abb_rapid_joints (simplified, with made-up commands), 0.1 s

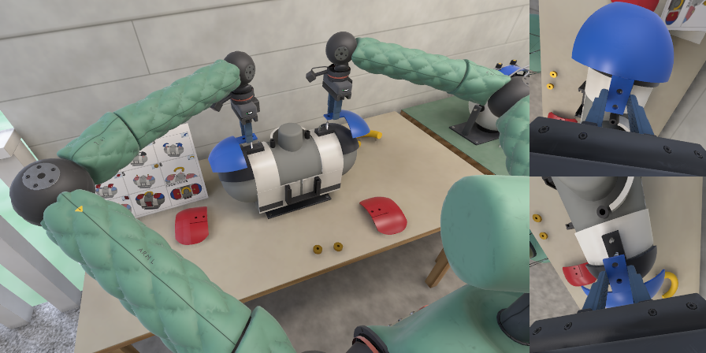R joints 103 40 -83 99 103 -103 -25, 772 -150 321, 0 1 -100, 100 -6 0, 31. L joints 118 40 -102 100 112 -93 -29, 761 157 322, -1 0 -100, 100 5 -1, 31. Torso joints 477. Base. Camera 26 316 827, 71 -20 -67, -32 -95 -6
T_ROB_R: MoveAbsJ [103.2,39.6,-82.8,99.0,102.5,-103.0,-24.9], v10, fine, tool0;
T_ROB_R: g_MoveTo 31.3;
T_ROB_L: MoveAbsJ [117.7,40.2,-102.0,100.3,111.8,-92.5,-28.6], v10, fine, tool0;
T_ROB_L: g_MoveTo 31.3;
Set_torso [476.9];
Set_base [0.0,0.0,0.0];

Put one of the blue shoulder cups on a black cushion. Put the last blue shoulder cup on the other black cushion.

T_ROB_R: MoveAbsJ [103.8,37.1,-83.9,98.0,102.9,-102.0,-26.8], v200, fine, tool0;
T_ROB_R: g_MoveTo 21.3;
T_ROB_L: MoveAbsJ [116.8,37.5,-101.7,98.7,111.3,-91.9,-30.3], v300, fine, tool0;
T_ROB_L: g_MoveTo 21.4;
